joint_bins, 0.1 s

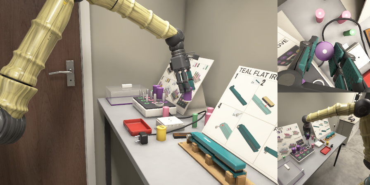R joints 156 17 -45 88 -13 -57 -107, 550 -803 998, -12 -28 -95, -91 41 0, 36. Torso joints 410. Camera -579 -791 1240, 96 18 -23, 18 -98 1

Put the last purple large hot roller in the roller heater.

123 124 128 125 134 121 141 1 128
